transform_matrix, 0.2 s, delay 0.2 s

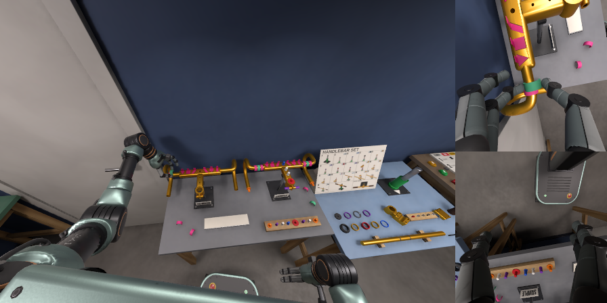R 204 -270 944, -2 2 -100, -6 100 2, 126, tips 0 -75 146, 12 74 147, -12 74 147. L 566 352 1036, 8 -35 -94, -99 5 -10, 39, tips 0 25 148, 12 -43 147, -12 -18 147. Base. Head 6 47. Camera 133 9 1693, 68 7 -73, 11 -99 0
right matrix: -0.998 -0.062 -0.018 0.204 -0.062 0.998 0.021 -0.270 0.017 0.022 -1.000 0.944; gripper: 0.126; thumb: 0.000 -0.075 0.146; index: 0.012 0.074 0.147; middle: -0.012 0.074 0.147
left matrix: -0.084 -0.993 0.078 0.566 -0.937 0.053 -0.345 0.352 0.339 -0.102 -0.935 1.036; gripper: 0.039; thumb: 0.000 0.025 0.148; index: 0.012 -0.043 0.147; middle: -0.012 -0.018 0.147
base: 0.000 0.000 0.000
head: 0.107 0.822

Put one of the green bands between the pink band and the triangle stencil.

right matrix: -0.998 -0.062 -0.016 0.203 -0.062 0.998 0.021 -0.270 0.015 0.022 -1.000 0.944
left matrix: -0.071 -0.995 0.075 0.573 -0.941 0.041 -0.336 0.351 0.331 -0.095 -0.939 1.033; gripper: 0.024; thumb: 0.000 0.023 0.147; index: 0.012 -0.042 0.147; middle: -0.012 -0.015 0.146
